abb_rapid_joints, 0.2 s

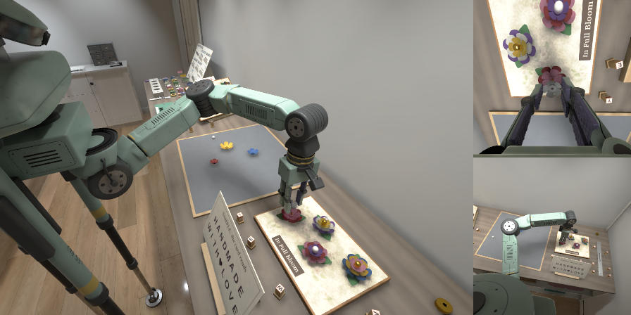R joints -24 109 85 95 70 94 20, 688 -226 943, -1 1 -100, -100 4 1, 33. Torso joints 617. Base. Camera 397 -567 1406, 29 76 -58, 92 -38 -4
MoveAbsJ [-23.8,108.8,84.6,94.9,70.4,93.9,19.9], vmax, fine, tool0;
g_MoveTo 32.6;
Set_torso [617.3];
Set_base [0.0,0.0,0.0];

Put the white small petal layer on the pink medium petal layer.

MoveAbsJ [-23.1,108.5,85.1,94.9,71.0,93.2,19.4], vmax, fine, tool0;
g_MoveTo 32.5;
Set_base [-0.1,0.1,0.0];
